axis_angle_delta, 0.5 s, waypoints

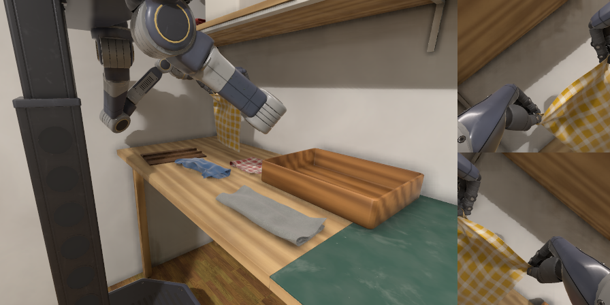R 498 77 1043, 57 11 -82, 80 14 58, 0, tips 14 39 125, 21 50 125, 4 48 126, -13 47 122, -28 49 109. L 500 285 1044, 56 -11 -82, -81 15 -57, 0, tips 16 -39 126, 20 -51 126, 3 -47 126, -13 -47 122, -28 -49 109. Base. Camera -116 -705 1070, 56 78 -27, 81 -58 1

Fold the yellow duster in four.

right position: 0.3 -0.1 0.0; rotation: 0.24 0.70 -0.67 0.2; thumb: 0.3 1.7 -0.6; index: -0.1 -0.9 -0.3; middle: 0.0 -0.4 -0.2; ring: 0.0 0.1 0.0; little: 0.0 0.1 0.0
left position: 0.2 0.3 -0.1; rotation: -0.60 -0.14 0.79 1.9; thumb: 0.1 -1.7 -0.6; index: -0.1 1.0 -0.4; middle: 0.1 0.4 -0.2; ring: 0.0 0.0 0.0; little: 0.0 -0.1 0.0
base: 0.0 0.0 0.0
